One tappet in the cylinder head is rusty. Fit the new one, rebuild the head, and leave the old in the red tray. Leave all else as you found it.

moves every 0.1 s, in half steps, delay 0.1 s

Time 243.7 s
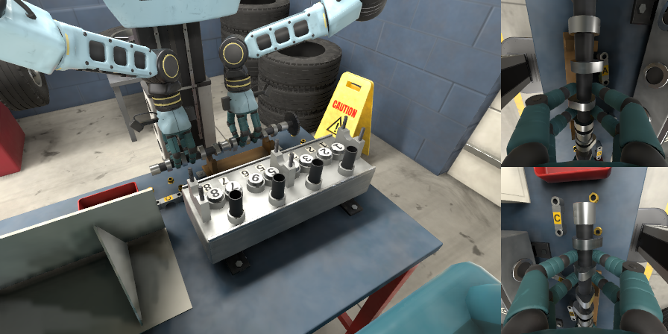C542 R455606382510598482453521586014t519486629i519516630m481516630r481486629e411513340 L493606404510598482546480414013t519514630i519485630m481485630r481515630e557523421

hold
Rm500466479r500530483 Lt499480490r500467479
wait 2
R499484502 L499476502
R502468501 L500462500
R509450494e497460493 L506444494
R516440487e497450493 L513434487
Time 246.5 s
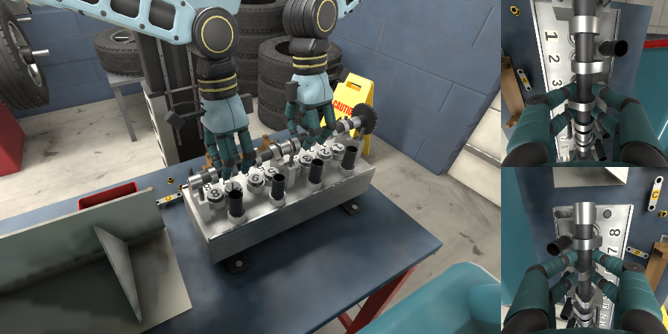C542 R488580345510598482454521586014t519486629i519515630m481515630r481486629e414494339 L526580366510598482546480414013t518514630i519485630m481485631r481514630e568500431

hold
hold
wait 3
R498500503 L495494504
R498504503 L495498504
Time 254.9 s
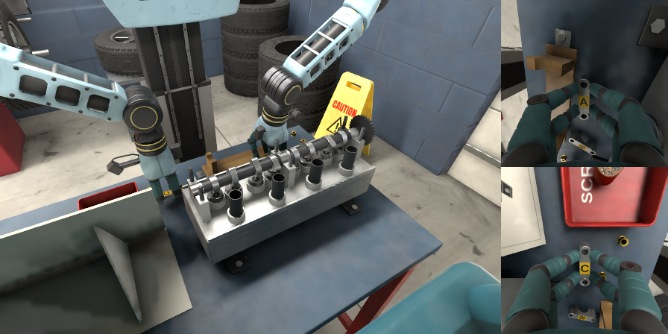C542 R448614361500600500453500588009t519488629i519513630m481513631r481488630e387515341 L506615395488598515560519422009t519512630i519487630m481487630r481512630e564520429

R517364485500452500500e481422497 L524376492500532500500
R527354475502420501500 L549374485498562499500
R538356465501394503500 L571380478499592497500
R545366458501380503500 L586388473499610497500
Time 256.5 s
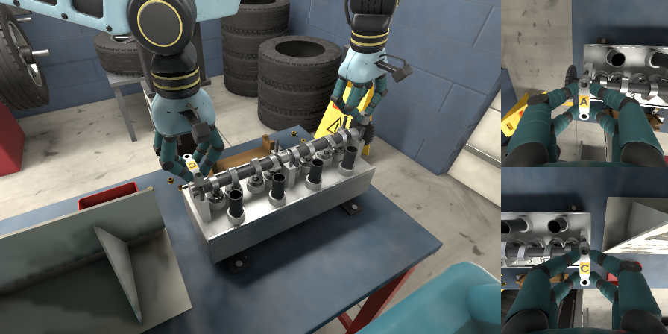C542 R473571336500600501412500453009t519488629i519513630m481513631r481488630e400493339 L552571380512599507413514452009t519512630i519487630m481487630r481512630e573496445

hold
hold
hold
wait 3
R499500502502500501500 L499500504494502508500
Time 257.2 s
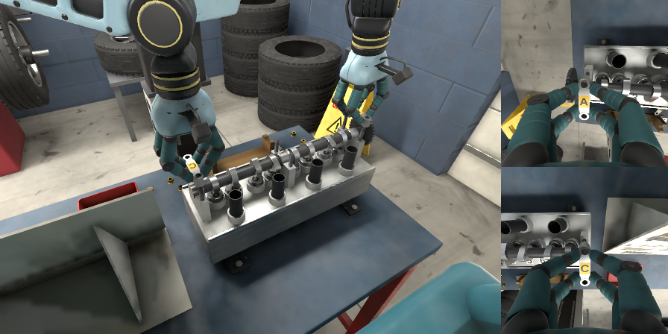C542 R473571336500600500412500453009t519488629i519513630m481513631r481488630e400493339 L553572379512599506413514453009t519512630i519487630m481487630r481512630e573496445

R499502502502500504500 L500502507492502516500
R499504502 L500504507492502516500
R499506502 L499506504
R499508502 L499506502
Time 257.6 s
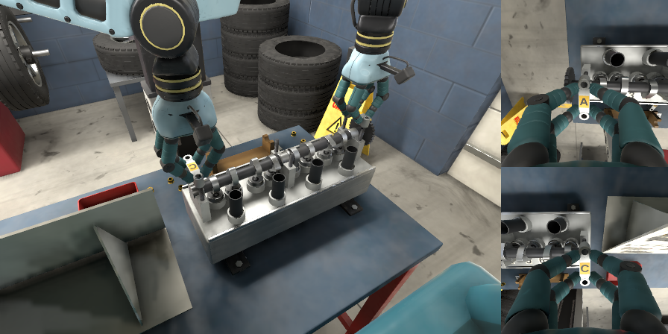C542 R473572336498600501412499453009t519488629i519513630m481513631r481488630e400494339 L553572380506600503412506454009t519512630i519487630m481487630r481512630e574497448

R497508501 L497508501
R496510502 L497510501
R496512502 L497514501
R498516503 L499516502499500497500
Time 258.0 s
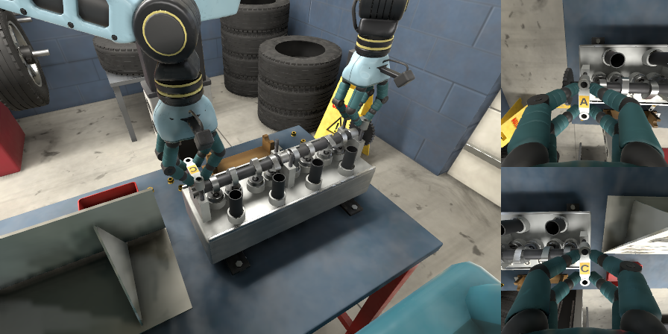C542 R473573336498600501412499453009t519488629i519513630m481513631r481488630e401494339 L553574380505600502411505454009t519512630i519487630m481487630r481512630e574498449

R499520502 L499520502502500494500
R499522502 L497522501504500491500
R497524501 L497522501507500486500
R497522501t500520490i500466477m500464475r500535476 L494520501508500484500
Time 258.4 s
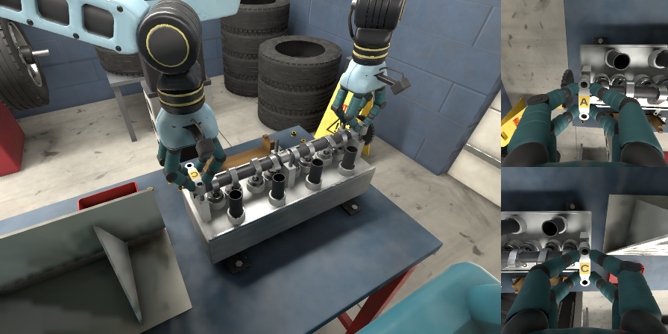C542 R473577337498600501412499453009t519488629i519513630m481513631r481488630e401496338 L553578380508600504412509454009t519512630i519487630m481487630r481512630e574499447

R497520501 L497518501508500484500
R499514502 L497514501506500487500
R499510502 L497512501
R499508502 L499510502
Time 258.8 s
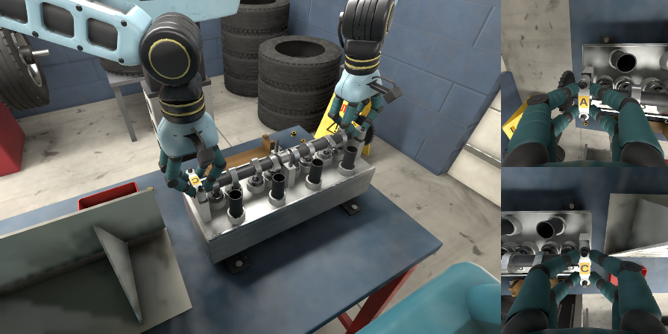C542 R473580337498600501412499453009t519488629i519513630m481513630r481488630e402497338 L553580380515599508413517454009t519512629i519487630m481487630r481512630e573499442

L499508502t500480490i500535476m500535477r500467479
hold
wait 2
Rt500510496i500481491m500480490r500520490 Lt500490495i500520490m500519490r500482491
Rt500499500i500499500m500499500r500499500 Lt500501500i500501500m500499500r500500499
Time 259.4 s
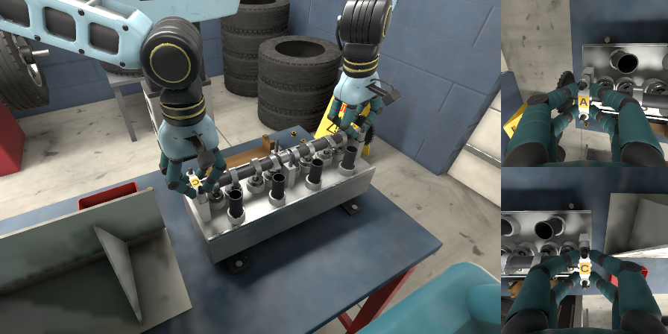C542 R473581337498600501412499453009t519488629i519513630m481513630r481488630e402498338 L553581380517598508413519454009t519512629i519487630m481487630r481512630e572500441

Rt500498500i500502500m500502500r500498500 Lt500502500i500498500m500498500r500502500
Rt500497500i500504500m500504500r500496500 Lt500504500i500496500m500496500r500504500
Rt500497500i500504500m500504500r500496500 Li500496500m500496500r500504500
Rt500497500 Lt500503500
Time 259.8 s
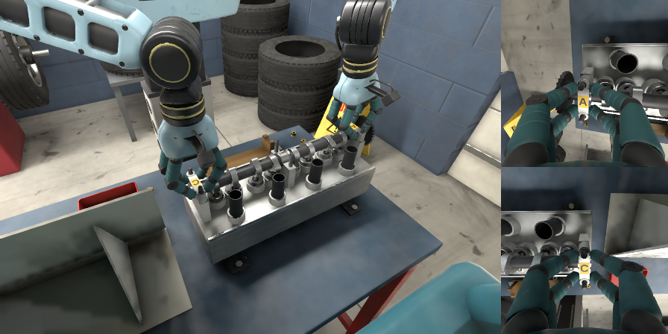C542 R473581336498600501412499453015t519485630i519515631m481515631r481485631e402498338 L553581380517598509413519454014t519515630i519484631m481485630r481515630e572500441

Ri500503500m500503500r500497500 Lt500501500i500497500
Rt500498500m500503500r500497500 Li500497500m500496500
Rt500498501i500502500 Li500496500
Rt500498501i500502500m500502500
Rt500498501 Lm500496501
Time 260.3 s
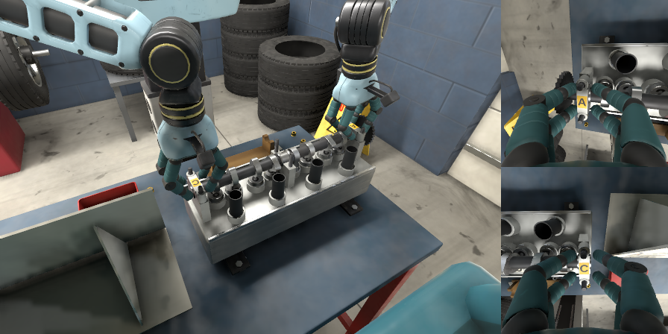C542 R473581336498600501412499453024t519480631i519520631m481520631r481480631e402498338 L552582380517598509413519455018t519517629i519483630m481483630r481518630e572500440

Li500496500m500496501
Li500496501m500495501
Li500496501
Li500496501
Li500496501
Lm500495501
Li500496501
Lm500495502
R502498504
Li500495501
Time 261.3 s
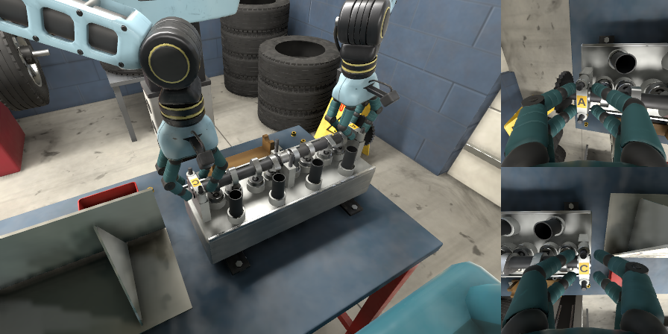C542 R473581336498600501412499453025t519479631i519521631m481521631r481479631e402498338 L552581380517598509413519455019t519517629i519482630m481482630r481518630e572500440

hold
hold
L504474505m500495501
L498446503499494502500i500496502
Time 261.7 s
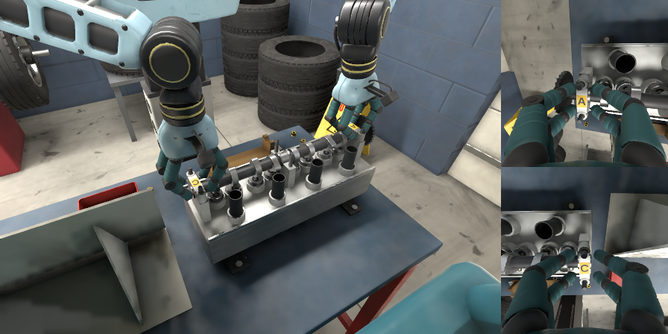C542 R473581336498600501412499453025t519479631i519521631m481521631r481479631e402498338 L552581380517598509413519455020t519517629i519481630m481482631r481518630e572500440

L472428503498470503500e496468495
Rr500499500 L435430500498440503500t500501500i500501500m500499500
L401450496497412505500t500502501m500501500r500502501
L379474493496390507500t500503501r500503501
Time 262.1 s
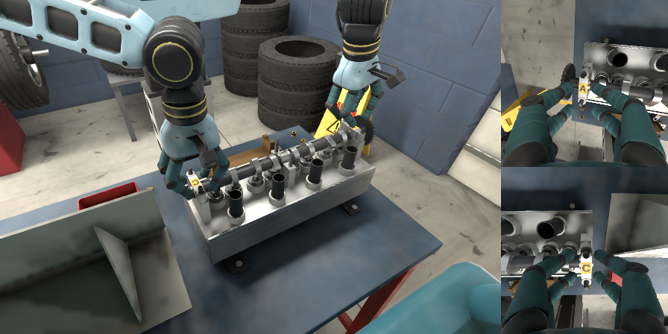C542 R473581337498600501412499453025t519479631i519521631m481521631r481480631e402498338 L549572380515598510420518443023t519517629i519477632m481477631r481518630e572496441

L368494495494380506500t500503501
L362500497492374504500
L362502497491372503500
L361506498491372503500e467502442
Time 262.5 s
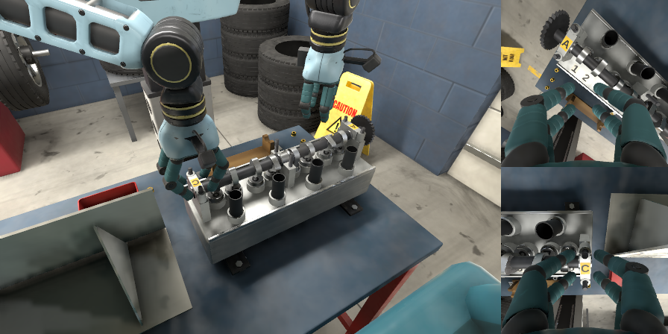C542 R473581337498600501412499453025t519479631i519521631m481521631r481479631e402498338 L529569379505599513469514406025t519520631i519479631m481479631r481520631e569496433

L364516498492372502500e464506439
L370532499492372502500
L377552499491372499500
L385570499492372497500
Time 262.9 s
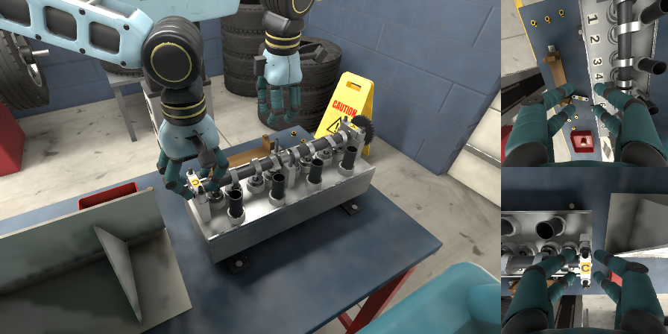C542 R473581337498600501412499453025t519479631i519521631m481521631r481479631e403498338 L510571378499600509531509405025t519521631i519479631m481479631r481520631e563497423

L393584498493372496500
L402594499493372496500
L415606501494374494500
L432616500494382494500e431578459
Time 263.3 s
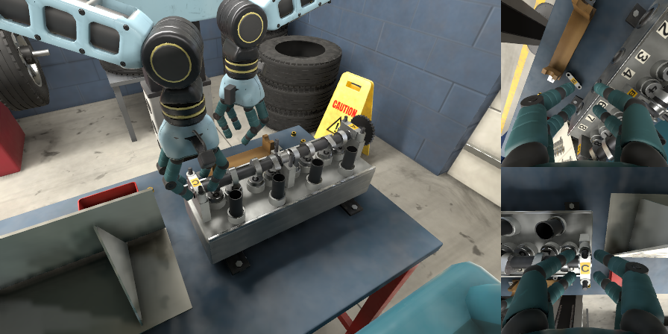C542 R473581337498600501412499453025t519479631i519521631m481521631r481479631e403498338 L492582377497600504586504449025t519521631i519479631m481479631r481520631e553504412

L454620500496412495500e443576474
L474616502497446498500e456570487
L489596502497474501500e471556497
L497572505
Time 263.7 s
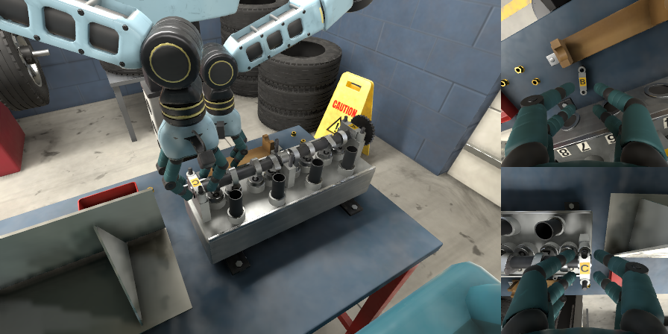C542 R473581336498600501412499453025t519479631i519521631m481521631r481479631e403498338 L481603377501600501600499509025t519521631i519479631m481479631r481520631e543516406

L499546504
L499528504
hold
hold
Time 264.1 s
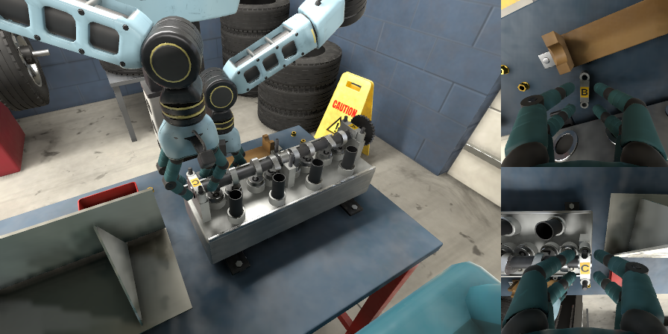C542 R473581337498600501412499453025t519479631i519521631m481521631r481479631e402498338 L481613377500600501599500514025t519521631i519479631m481479631r481520631e541522407

hold
hold
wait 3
L501514503
L499526504
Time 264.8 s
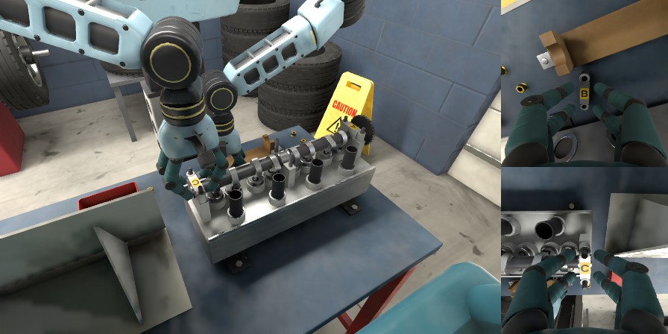C542 R473581337498600501412499453025t519479631i519521631m481521631r481479631e402498338 L481614377500600500599500514025t519521631i519479631m481479631r481520631e541522407

L499530504
L498524503
L499514502
hold
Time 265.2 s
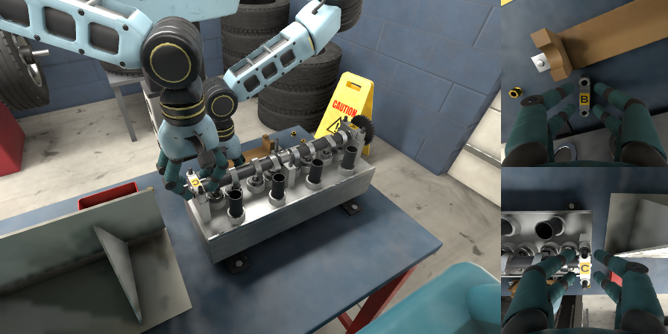C542 R473581337498600501412499453025t519479631i519521631m481521631r481479631e402498338 L480618377500600501599500514025t519521631i519479631m481479631r481520631e540525407

hold
hold
Lt500495500i500505500m500505499r500495500
Lt500490500i500510500m500505499r500491500
Lt500496500i500504500m500505500r500496500
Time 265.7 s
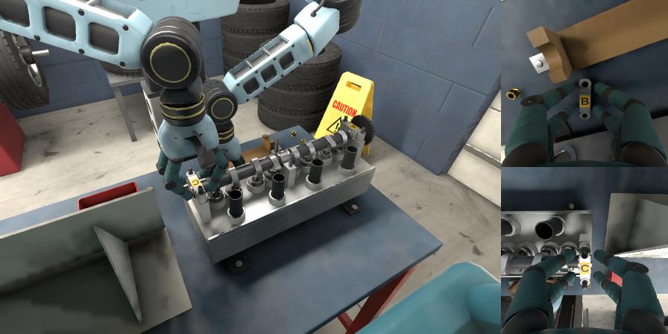C542 R473581337498600501412499453025t519479631i519521631m481521631r481479631e402498338 L480619377500600500599500514024t519520631i519480631m481479631r481520631e539525407

Lt500496500i500504500m500504500r500496500
Lt500501500i500499500m500504500r500496500
L501500503m500504500
Lt500496499i500507498m500506498r500494498
Lt500486494i500522490m500521490r500480490
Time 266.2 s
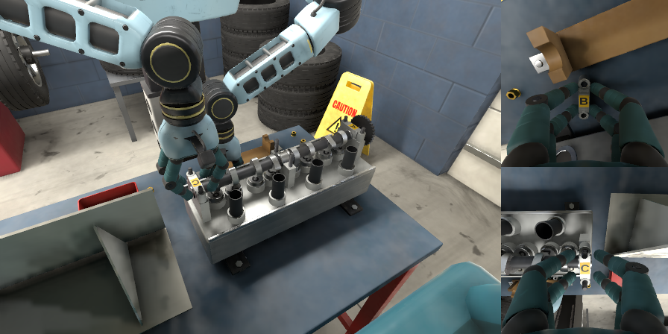C542 R473581337498600501412499453025t519479631i519521631m481521631r481479631e402498338 L480619377500600500599500514015t519515631i519484631m481485631r481514631e539525407

Lt500477488i500534480m500533480r500468480
Lt500476487i500535477m500535477r500466477
Lt500478488m500534478
Lt500478488
Lm500535478
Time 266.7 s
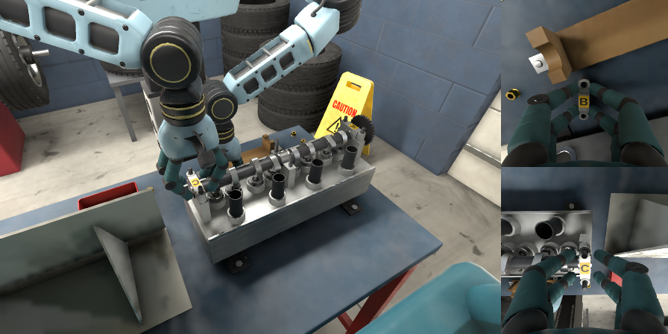C542 R473581337498600501412499453025t519479631i519521631m481521631r481479631e402498338 L480619377500600500599500514009t519512630i519487630m481487630r481512630e539525407

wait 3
L501496503
L501486503
L501472503
L499446502500502500500
L500424500500508500500
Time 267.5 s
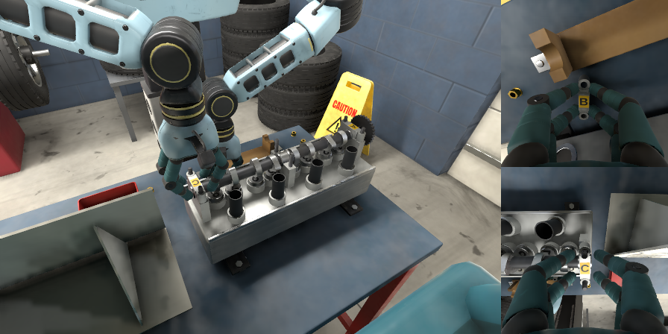C542 R473581337498600501412499453025t519479631i519521631m481521631r481479631e402498338 L480617377500600500599500514009t519512630i519487630m481487630r481512630e540524407

L503400499500534500500
L506388499500564500500e522426493
L512390496500594500500e521420495
L517400492501612498500
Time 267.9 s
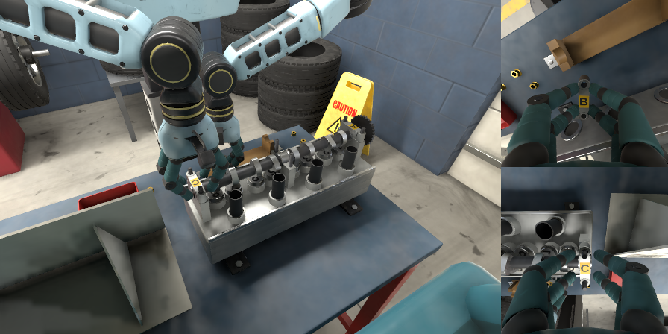C542 R473581337498600501412499453025t519479631i519521631m481521631r481479631e402498338 L481603377500600500600500499009t519512630i519487630m481487630r481512630e544516407

L528410487501622498500
L537416481501626498500
L544420477501626498500
L547424476501626498500
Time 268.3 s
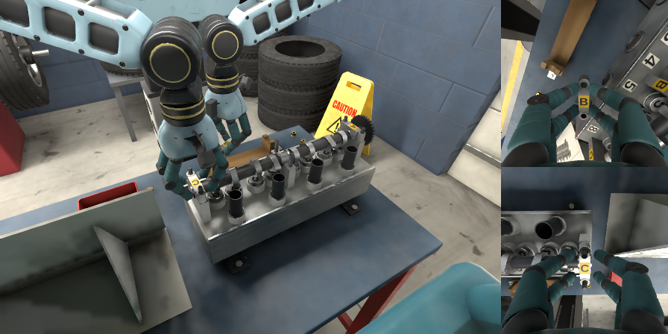C542 R473581336498600501412499453025t519479631i519521631m481521631r481479631e402498338 L485587375500600500579500438009t519512630i519487630m481487630r481512630e548504407

L548426475500626500500
L548428475500626500500
L553436471500626500500
L560450468501628498500
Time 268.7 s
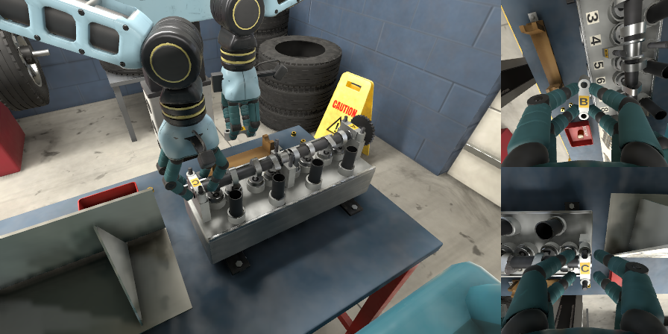C542 R473581337498600501412499453025t519479631i519521631m481521631r481479631e402498338 L492575370500600500520500402009t519512630i519487630m481487630r481512630e553497412

L566466463501628498500
L572482462498626499500
L572494462498616499500e514502514
L564502466498602499500e513504513
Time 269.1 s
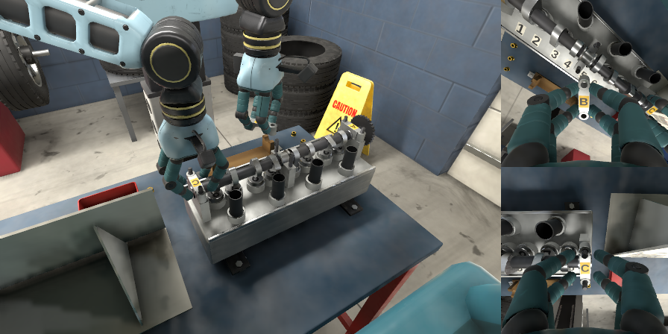C542 R473581337498600501412499453025t519479631i519521631m481521631r481479631e402498338 L503569364500600500450500413009t519512630i519487630m481487630r481512630e557495415

L548510475498576499500i500535476e507508507
L533518484500552500500e502510501
L518518491500530500500
L509512497500516500500
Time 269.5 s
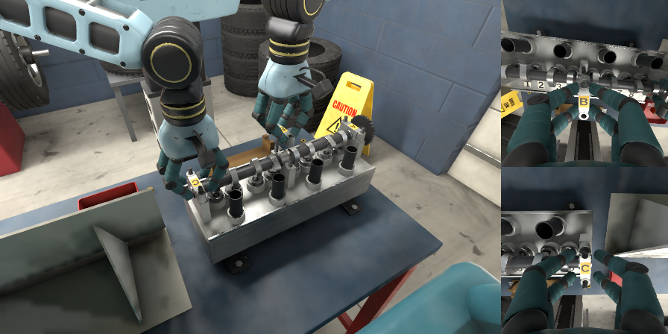C542 R473581337498600501412499453025t519479631i519521631m481521631r481479631e402498338 L512570359500600500416500446009t519512630i519487630m481487630r481512630e558496417

L503506499498508499500
hold
hold
hold
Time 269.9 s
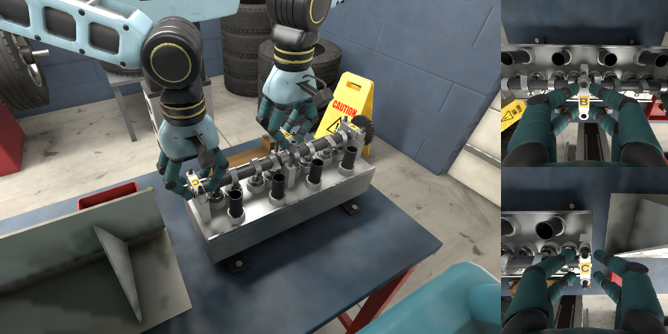C542 R473581337498600501412499453025t519479631i519521631m481521631r481479631e402498338 L513572358500600500412500453009t519512630i519487630m481487630r481512630e558496417

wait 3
L499500504
L498504503501500498500
L498506503
L498506503
L499506502
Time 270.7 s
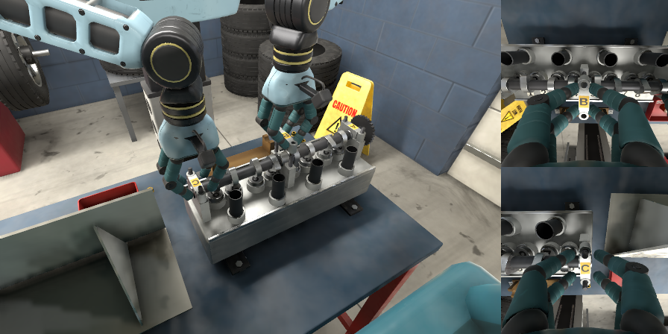C542 R473581337498600501412499453025t519479631i519521631m481521631r481479631e402498338 L513572358500600500412501453009t519512630i519487630m481487630r481512630e558497417

L501508503
L501510503
L501514503
L499516502
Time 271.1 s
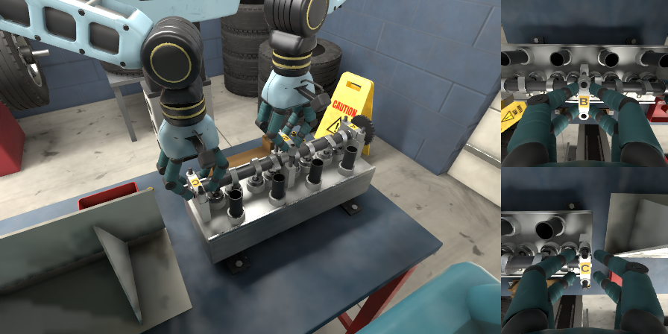C542 R473581337498600501412499453025t519479631i519521631m481521631r481479631e402498338 L513574358501600500412501453009t519512630i519487630m481487630r481512630e558497416

L499520502
L501522503
L499522504
L499520504
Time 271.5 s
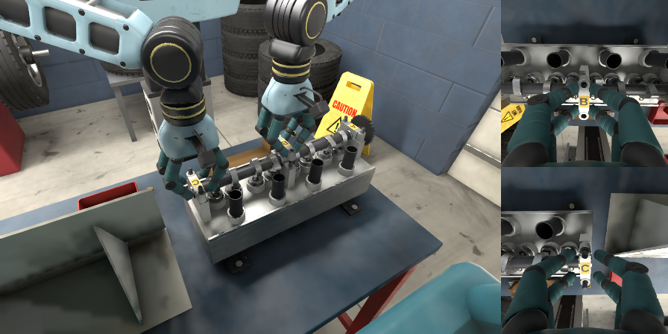C542 R473581337498600501412499453025t519479631i519521631m481521631r481479631e402498338 L513577358501600501412501453009t519512630i519487630m481487630r481512630e557499416

L499518502
L499516502
L499512502
hold
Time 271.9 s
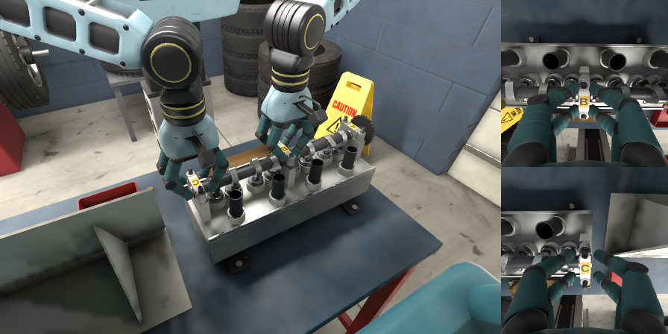C542 R473581337498600501412499453025t519479631i519521631m481521631r481479631e402498338 L513580358501600501412501453009t519512630i519487630m481487630r481512630e557501415

L501504503
hold
hold
hold
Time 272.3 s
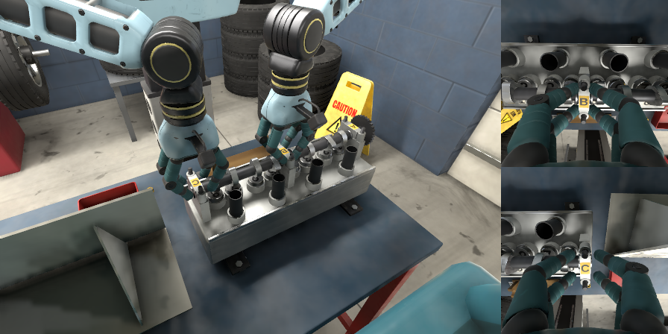C542 R473581337498600501412499453025t519479631i519521631m481521631r481479631e402498338 L513581358501600500412501453009t519512630i519487630m481487630r481512630e557501415

Lt500488495i500520491m500519491r500482491
Lt500501500i500500501m500501500r500501500
Lt500502500i500498500m500498500r500502500
Lt500504500i500496500m500496500r500504500
Lt500506500i500494499m500495500r500506500
Lt500507501i500493500m500494500r500507500
Lt500509502i500492501m500492501r500507501
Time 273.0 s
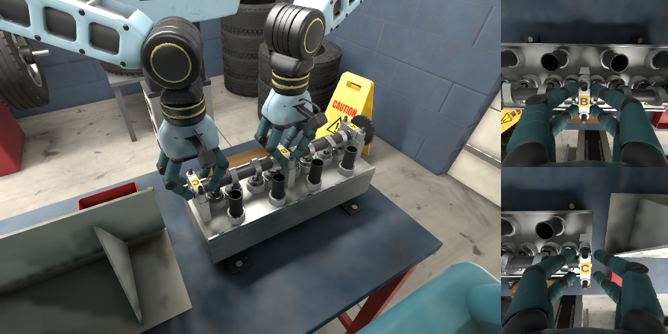C542 R473581337498600501412499453025t519479631i519521631m481521631r481479631e402498338 L513581358501600500412501453014t519515629i519484630m481484630r481516630e557501415

Lt500510502i500492501m500491501r500508501
Lt500510503i500491502m500491502r500508502
Lt500511503i500490502m500490502r500508502
Lt499512503i500489503m500491502r500508502
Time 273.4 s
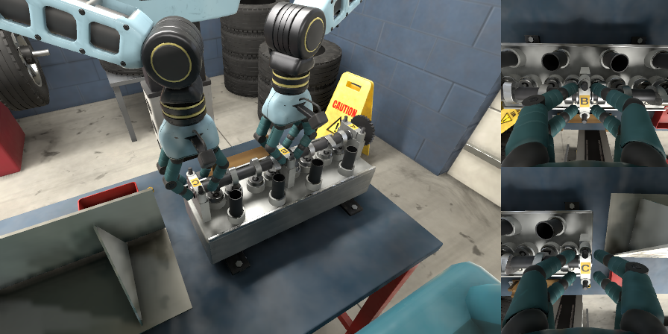C542 R473581337498600501412499453025t519479631i519521631m481521631r481479631e402498338 L513581359501600500412501453017t519517629i519483629m481482630r481518630e557501416

Lr500508502
Lt499512502i500492502
Lr500508502
R497496501 L494500501t499512503
R496476502r500499501 L495478504t499513503m500496502
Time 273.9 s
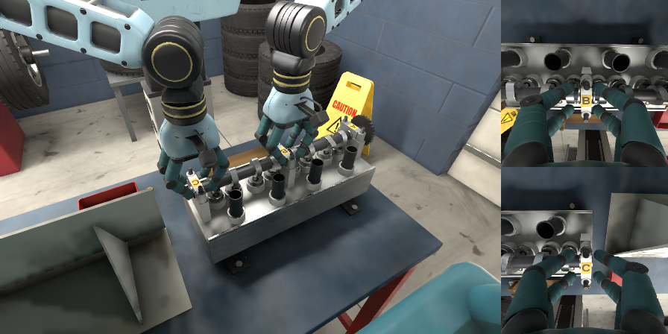C542 R473581337498600501412499453025t519479631i519521631m481521631r481479631e403498338 L514581359501600500412501453025t519519630i519478631m481476631r481520631e557501416

R490452508 L498454511m500498501
R468438526 L515440539i500501500m500502500r500504500
R445440550 L536442572t500496499i500505499m500505499r500497499
R422466573 L558468607t501491498i500506499m500505499r500495499
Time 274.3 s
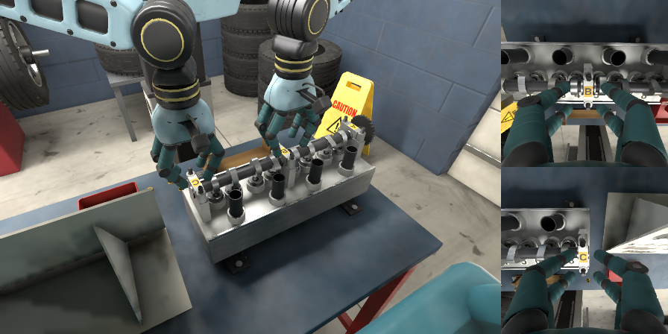C542 R470574338499600501412499453025t519479631i519521631m481521631r481478632e400495339 L515574361501600500412501453042t518531633i519473632m481475632r481527632e559498418

R410500587e419492513 L572494626t501491498r500495499
R405540588r500501499e428512514 L577522633
R407568584e441522513 L576544631
R412588581e449538511 L571564627i500501500
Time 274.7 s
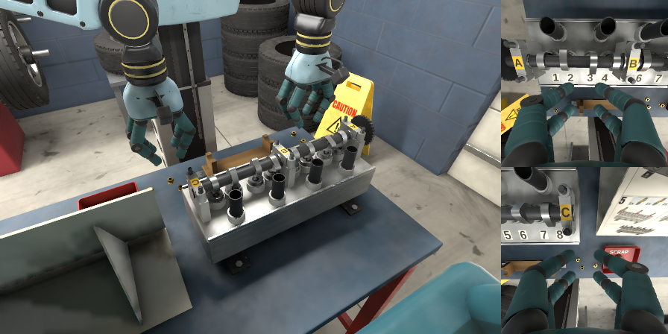C542 R456574351499600500412499453025t519479631i519521631m481521631r481479631e387493341 L526573381501600499412500453027t519522631i519478631m481478631r481522631e570496436

R417596577e457544510 L567576622
R422594573 L563582617
R427588569e454562518 L559578610
R435576560e457570524 L549568596
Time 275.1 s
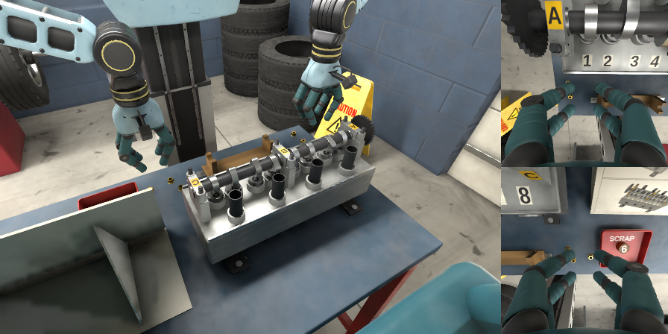C542 R443590363498600501412499453025t519479631i519521631m481521631r481479631e379500343 L537586400500600500412500453026t519521631i519479631m481478631r481522631e576501457

R446564548e457562524 L540556577
R464542531 L524536550
hold
hold
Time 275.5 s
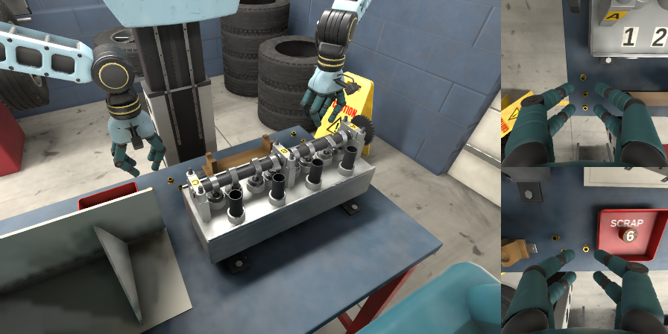C542 R435600371498600501412499453025t519479631i519521631m481521631r481479631e372510346 L543594412500600500412500453026t519521631i519479631m481479631r481522631e575504471

hold
hold
hold
hold
hold
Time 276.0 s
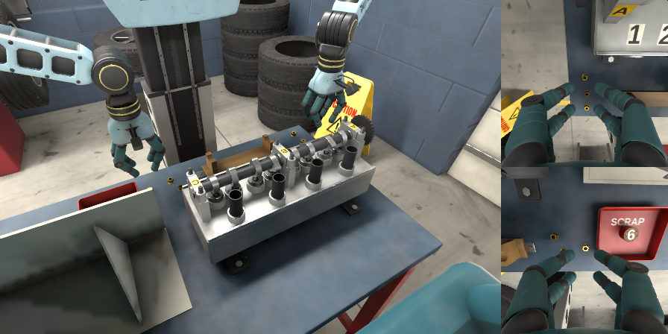C542 R435600371498600501412499453025t519479631i519521631m481521631r481479631e372511346 L544595412500600500412501453026t519521631i519479631m481479631r481522631e575504472

R497500501
hold
R496500499
hold
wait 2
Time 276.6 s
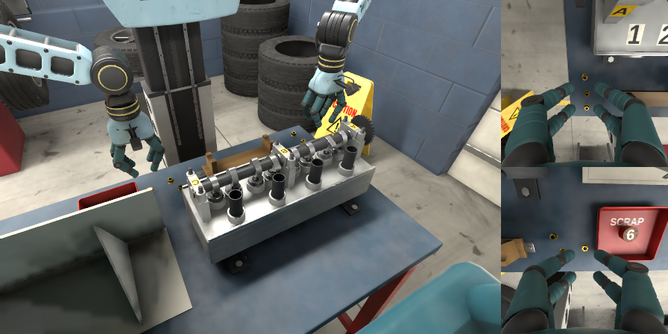C542 R435600371498600501412499453025t519479631i519521631m481521631r481479631e372510347 L544595412500600500412501453026t519521631i519479631m481479631r481522631e575504472

hold
Lt500506502i500494502m500494502r500506502
Lt500521504i500479504m500479504r500520504
Lt500535502i500465502m500465502r500535502
Lt500535498i500462498m500462498r500538498
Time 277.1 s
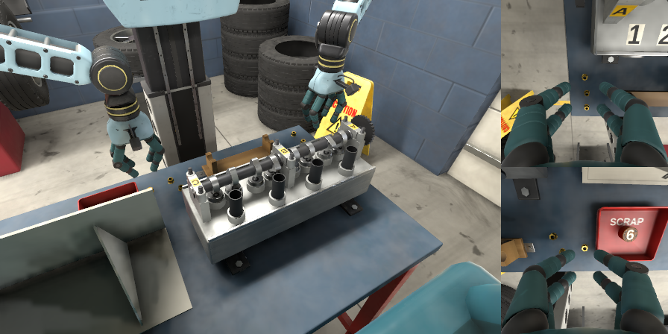C542 R435600371498600501412499453025t519479631i519521631m481521631r481479631e372510347 L544595412500600500412501453050t519534635i519468634m481468634r481532634e575504472

Lt500525496i500472496m500472496r500528496
hold
hold
hold
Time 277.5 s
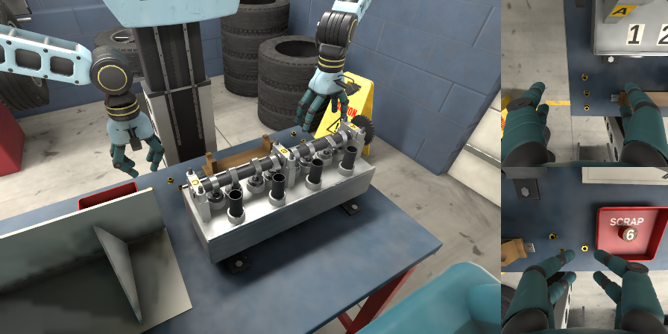C542 R435600371498600501412499453025t519479631i519521631m481521631r481479631e372510347 L544595412500600500412501453112t519565631i519436632m481435632r481564631e575504472

Rt500499500r500499500 Lr500501500
Rt500493502i500507502m500507502r500493502
Rt500479504i500521504m500521504r500479504
Rt500466502i500536502m500536502r500464502
Rt500466498i500538498m500538498r500462498
